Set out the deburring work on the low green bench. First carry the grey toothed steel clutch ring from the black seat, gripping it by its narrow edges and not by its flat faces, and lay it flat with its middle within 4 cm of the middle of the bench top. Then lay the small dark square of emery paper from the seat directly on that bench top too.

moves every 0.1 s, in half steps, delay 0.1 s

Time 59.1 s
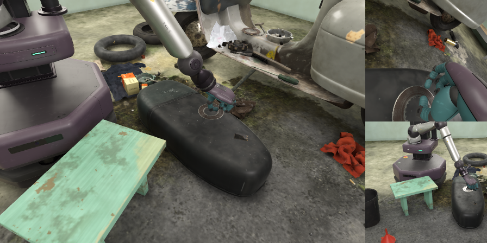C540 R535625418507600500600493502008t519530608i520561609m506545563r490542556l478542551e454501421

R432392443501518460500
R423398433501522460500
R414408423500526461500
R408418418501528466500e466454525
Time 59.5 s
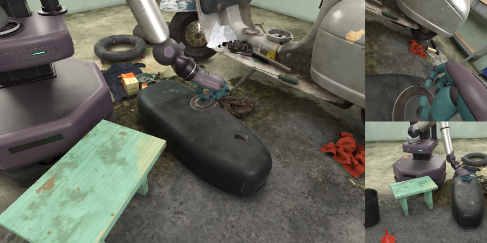C540 R525608409528596500596472492008t519530608i520561609m506545563r490542556l478542551e446489431

R405430415501530477500e468456511
R404438412503532486500e469454496
R401446409504534495500
R399454408504534500500
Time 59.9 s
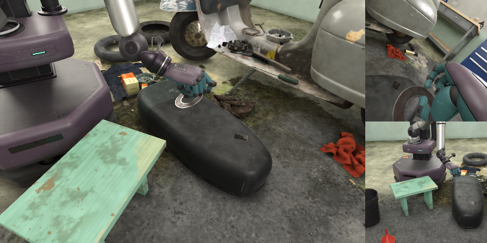C540 R510597396540591495588460476008t519530608i520561609m506545563r490542556l478542551e441481432

R397462407506534502500
R397468407506534502500
R396474405503536503500e475468471
R396478405502534505500e479474472
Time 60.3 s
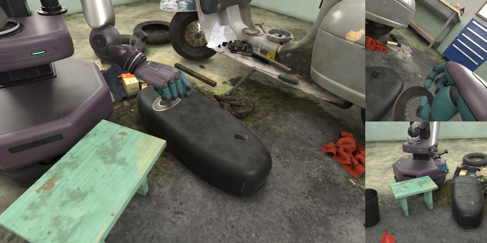C540 R494591380538592490582461458008t519530608i520561609m506545563r490542556l478542551e436474426

R396482405501532507500
R396486405503530508500
R394492404503528510500
R394498404501526509500e493490448
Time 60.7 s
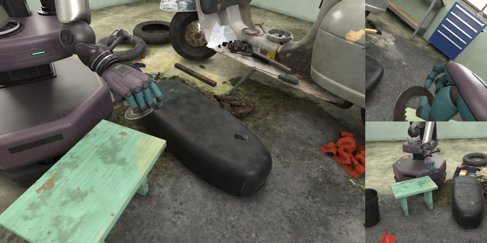C540 R477588365533593485575465444008t519530608i520561609m506545563r490542556l478542551e433470420

R395502402501524509500e499500444
R398506405499520508500
R406510413496516509500
R416512425497510507500
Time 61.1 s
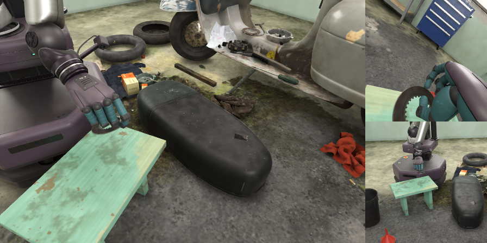C540 R460589349526595481568468434008t519530608i520561609m506545563r490542556l478542551e433470410

R432512438497506507500
R449510454
R470506473497502503500
hold
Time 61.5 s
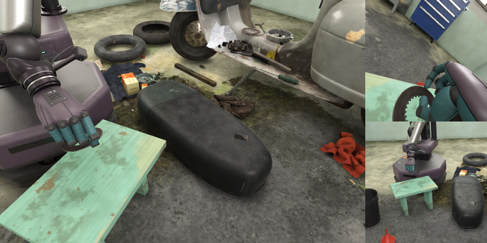C540 R450591339522595479567470432008t519530608i520561609m506545563r490542556l478542551e434472402

hold
Rt500511494r500501500
hold
hold
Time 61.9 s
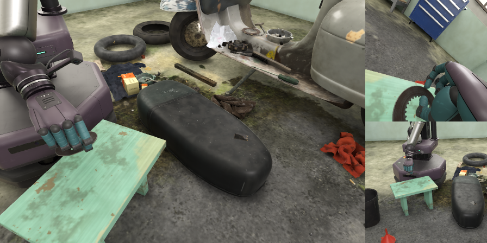C540 R448591338521595478567469432008t519530608i520561609m506545563r490542556l478542551e435473401

R503510497506500502500
R508524490510500508500
R515544484517500516500
R518562481523500522500e511522468
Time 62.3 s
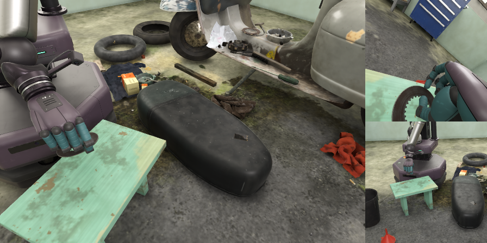C540 R449593337519596481568473432008t519530608i520561609m506545563r490543556l478542551e435474399

R521574480528500526500
R518578481528500528500
R513574484522500522500
R508568490514500514500
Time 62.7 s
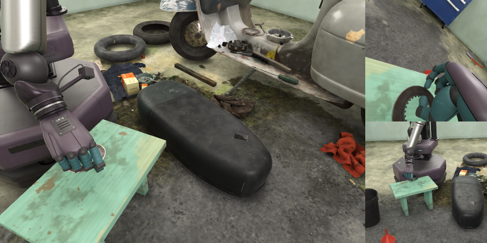C540 R452606335505600496570493429008t519530608i520561609m506545563r490543556l478542551e437478392

R504550495
hold
hold
hold
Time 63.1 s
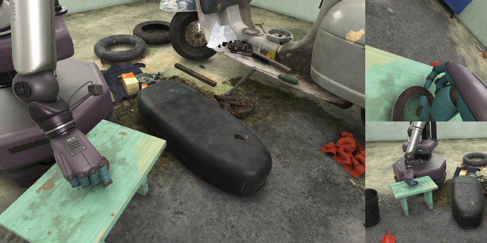C540 R453613334501600500570500429008t519530608i520561609m506545563r490543556l478542551e439483388

hold
hold
R500502500
R500506500
R500508500
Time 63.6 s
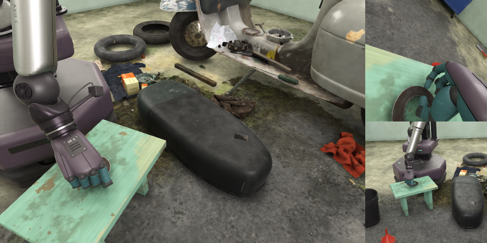C540 R453614334501600500570499429008t519530608i520561609m506545563r490543556l478542551e440483388

R500510500
R500510500
R497512501
R497512501
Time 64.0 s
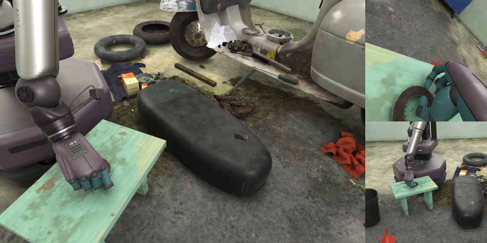C540 R453616334501600500570499429008t519530608i520561609m506545563r490543556l478542551e441485388

R497512501
R500498500
hold
hold
hold
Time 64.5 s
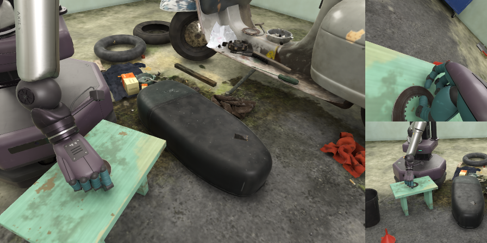C540 R453616334501600500570499429008t519530608i520561609m506545563r490543556l478542551e441486387

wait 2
Rt500510495i500488493
Rt500505498i500495498
Rt500499500i501500500
Rt500497500i501503500
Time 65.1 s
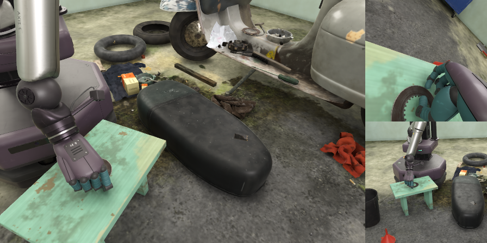C540 R453616334501600500570499429009t520530608i520561609m506545563r490543556l478542551e441486387

Rt499495500i500505500
R499498502498500499500t499494500i499508499m500499504r500498502l500499502
Rt498498499i498505499m500498507r500499504l500499503
Ri498502499m500498508r501497505
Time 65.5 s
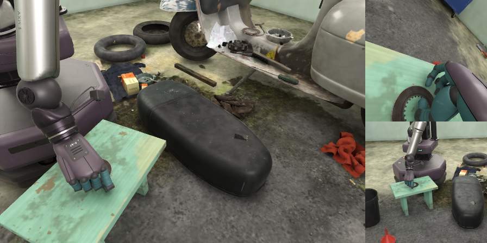C540 R453616334501600499570499429017t518524607i519568608m506544566r490541558l478541553e441486388

R498498499t499502499m500500506r500499506l501498504
R498492499i499500500m500501504
R498480499m500501503r500501503l501499503
R500452500r500500502
